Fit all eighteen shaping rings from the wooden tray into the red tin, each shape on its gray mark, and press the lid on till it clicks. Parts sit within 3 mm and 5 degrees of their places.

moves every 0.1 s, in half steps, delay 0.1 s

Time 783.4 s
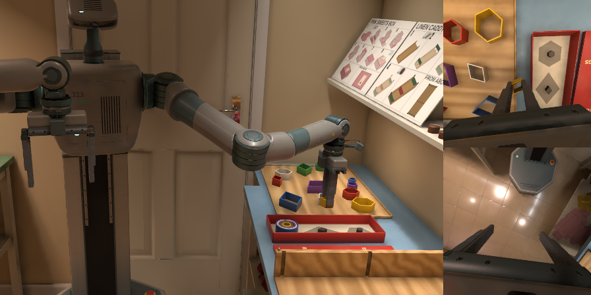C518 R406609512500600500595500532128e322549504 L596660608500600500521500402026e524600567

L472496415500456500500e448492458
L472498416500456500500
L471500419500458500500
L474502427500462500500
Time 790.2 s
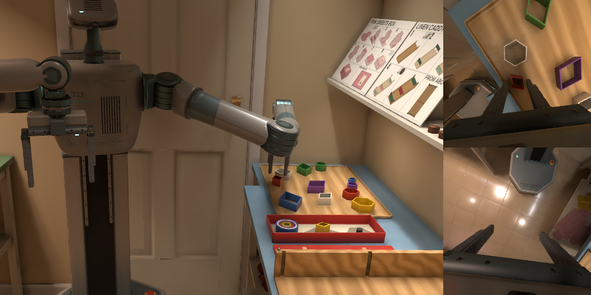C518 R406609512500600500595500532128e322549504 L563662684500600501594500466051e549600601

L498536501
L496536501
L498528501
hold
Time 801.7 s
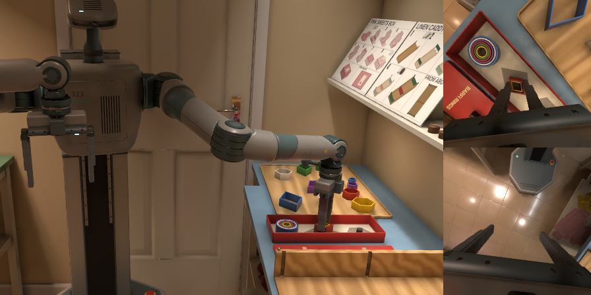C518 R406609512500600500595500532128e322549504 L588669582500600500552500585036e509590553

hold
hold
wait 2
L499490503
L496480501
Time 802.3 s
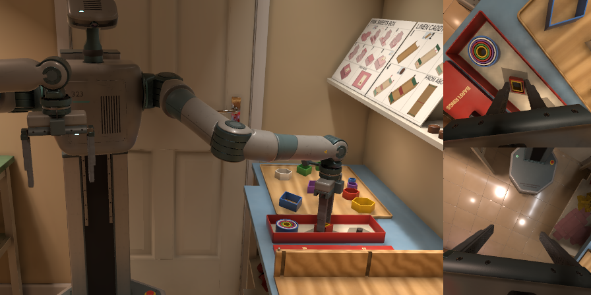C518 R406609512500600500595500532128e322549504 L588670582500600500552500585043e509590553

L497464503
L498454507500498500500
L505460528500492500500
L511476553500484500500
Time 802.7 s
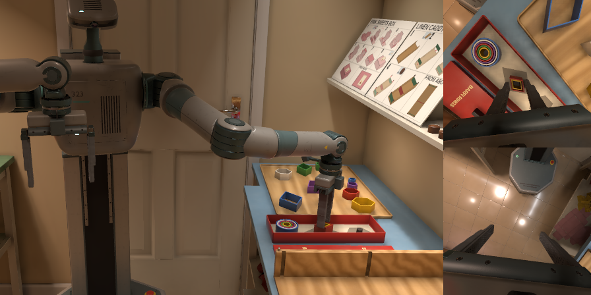C518 R406609512500600500595500532128e322549504 L588665583500600500552500586043e509587553

L520490586500474500500
L528496609500468500500
L530498623500462500500
L530498629500460500518
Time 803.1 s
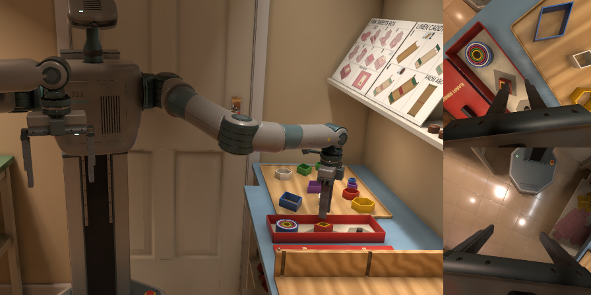C518 R406609512500600500595500532128e322549504 L591662595500600500541500591043e516585557

L530498629499460498500
L530498629499460498500
L530500629499460498500
L527500628500462500500
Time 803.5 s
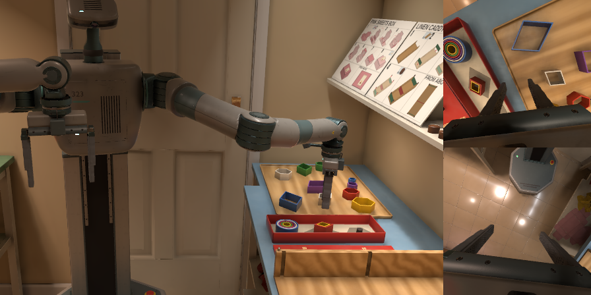C518 R406609512500600500595500532128e322549504 L596662616500600500518500598061e528586567

L526500616500466500500
L522498598500470500500
L514498569501478497500
L507496542501486497500
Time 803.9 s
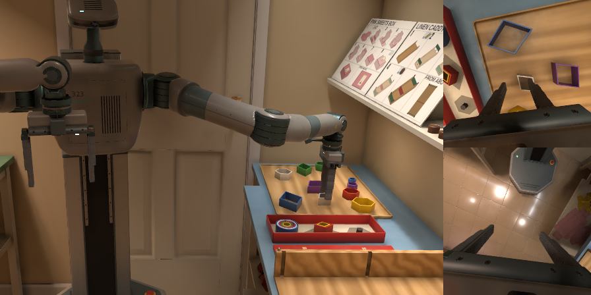C518 R406609513500600500595500532128e321549504 L601663636499600499497501600061e539586580

L502496518
hold
L499498503500500500500
L499498503
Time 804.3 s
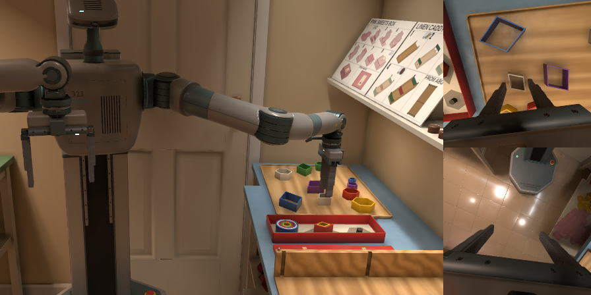C518 R406609512500600500595500532128e321549504 L602663641500600500491500600061e542586583

hold
hold
L498502501
L499510503e498516501
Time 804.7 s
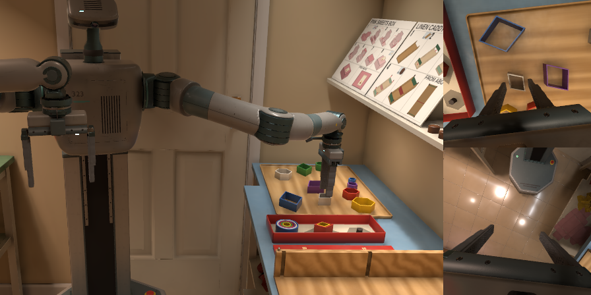C518 R406609512500600500595500532128e321549504 L602663641500600500491500600061e542586583

L499524503
L499536503
L498534501
L496524501
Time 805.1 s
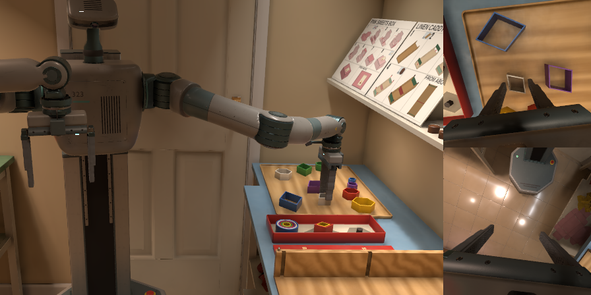C518 R406609512500600500595500532128e321549504 L603668641500600500491500600061e542589583

L496512501
hold
hold
L498498501500500500478
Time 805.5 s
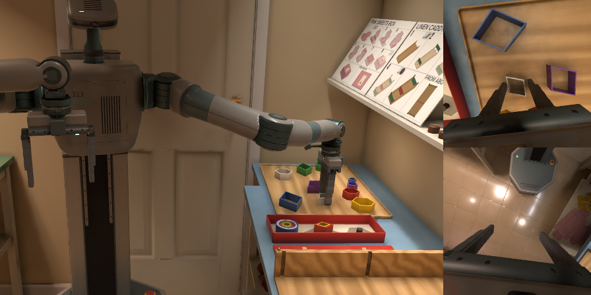C518 R406609512500600500595500532128e321549504 L602670641500600500491500600061e542591584

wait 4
L498496501500500500492
hold
hold
hold
L499486503
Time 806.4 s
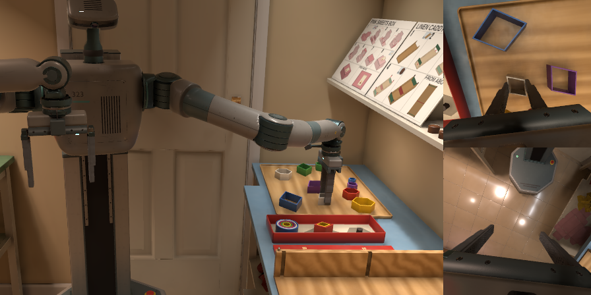C518 R406609512500600500595500532128e321549504 L602670641500600500491500600044e542591584

L499472503
L498450501
L496438495500502500500
L489446474500508500500
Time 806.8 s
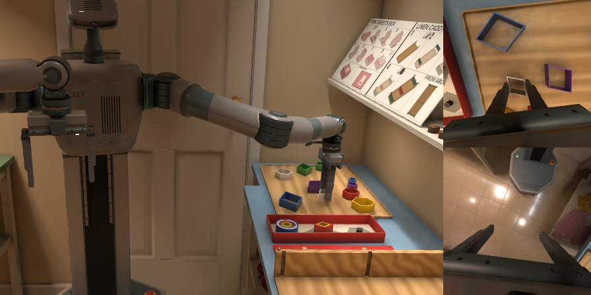C518 R406609512500600500595500532128e321549504 L603665641500600500491500600044e542589583

L483466449500516500500
L477484417500526500500
L471492394500534500500
L466496378500538500500e428504423
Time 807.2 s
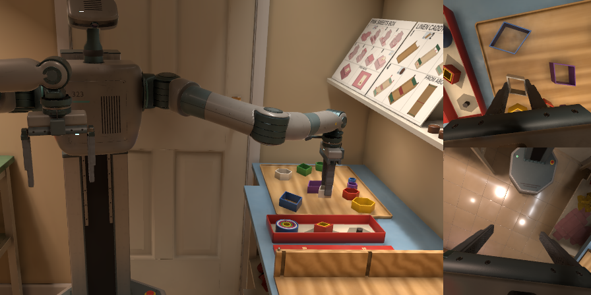C518 R406609512500600500595500532128e321549504 L600660632500600500502500600044e538584577

L465496375500538500500e425506426
L464496373500538500500
L464498373498540501500
L464500373498540501500
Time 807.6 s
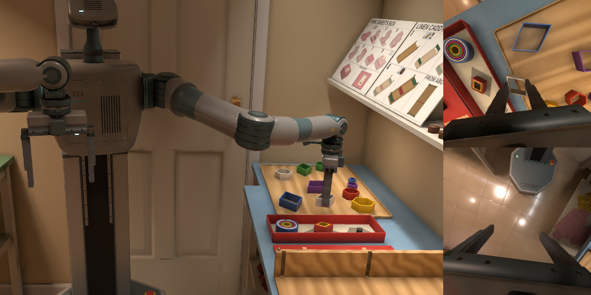C518 R406609512500600500595500532128e322548504 L595660610500600500524499597044e526585565

L466500377498540501500
L469500388500536500500
L472502404500530500500
L480502433500520500500
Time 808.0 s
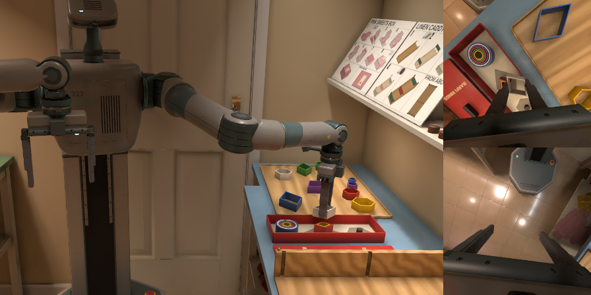C518 R406609512500600500595500532128e322548504 L589660590500600500545500589044e514584556

L487500460498512501500
L494498483
hold
hold
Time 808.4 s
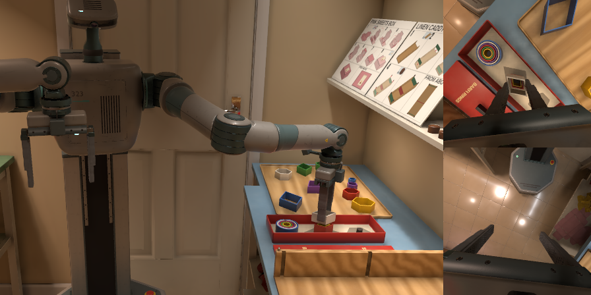C518 R406609512500600500595500532128e322548504 L588661583500600500552500586044e509584553

hold
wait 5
L500502500
L503508501
L501518502
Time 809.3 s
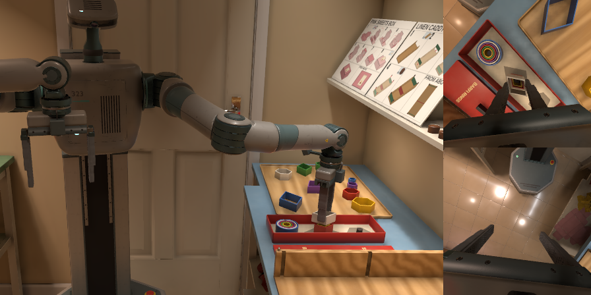C518 R406609512500600500595500532128e322548504 L588661582500600500552500586044e509584553

L501526502
L498536501
L498540501
L498536501
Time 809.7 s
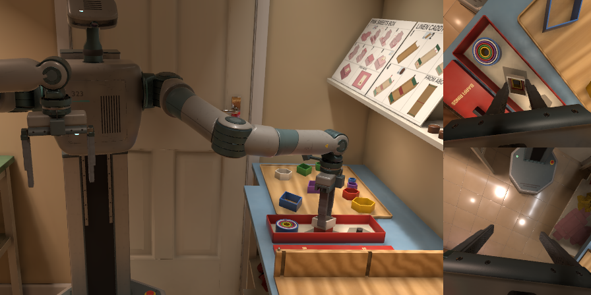C518 R406609512500600500595500532128e322548504 L588666582499600500552501586044e510587553

L499526503499502498500
L499514503
hold
hold
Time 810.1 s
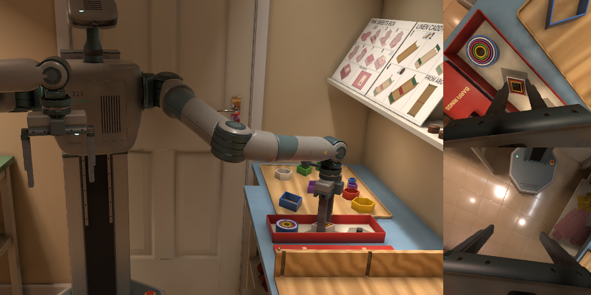C518 R406609512500600500595500532128e322548504 L588671582500600500552500585044e509590554

hold
hold
L498498501500500500510
L498498501500500500507
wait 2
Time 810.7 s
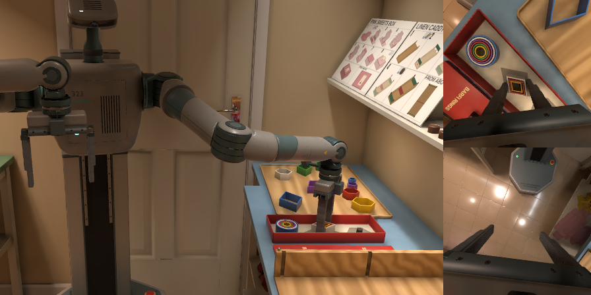C518 R406609512500600500595500532128e322548504 L588671582500600500552500585052e509590554

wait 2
L499484503
L499470503
L499454504
L497450511
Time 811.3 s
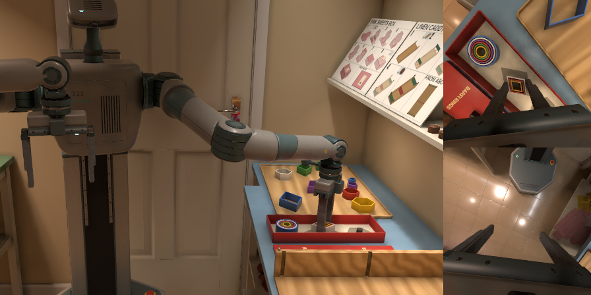C518 R406609512500600500595500532128e322548504 L588669582500600500552500585051e509589553

L499460536500502500500
L504476568500506500500
L506490601500510500500
L509496623500512500500
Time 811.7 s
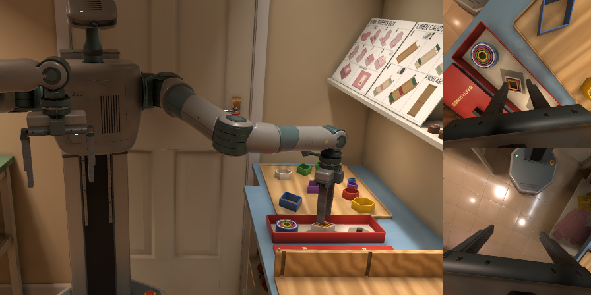C518 R406609512500600500595500532128e322548504 L588662587500600500554500584051e511585554

L507498637500512500500
L507498641500512500518e563520551
L507496643502514499500
L509496642502514499500
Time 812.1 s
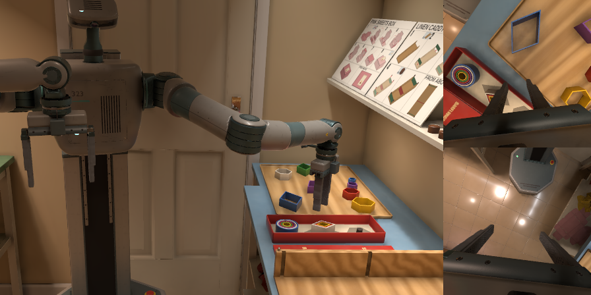C518 R406609512500600500595500532128e322548504 L590662609500600499559501580063e521587561

L508496640502514499500
L507496643500512500500
L507496643500512500500
L507496643500512500500
